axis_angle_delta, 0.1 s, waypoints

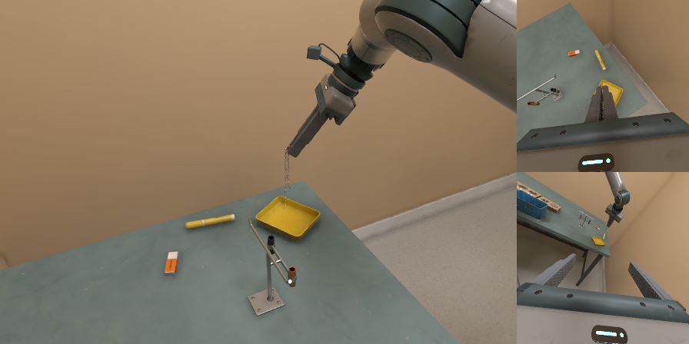R 593 -40 1176, 11 92 -37, 91 5 40, 128. L 644 571 1060, 16 53 -83, 96 -29 0, 3. Camera -60 816 1493, 81 -19 -55, -25 -97 -5

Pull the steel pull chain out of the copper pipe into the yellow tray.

right position: 0.0 0.1 0.0; rotation: 0.54 -0.84 0.09 0.1
left position: 0.1 0.1 -5.2; gripper: 0.0
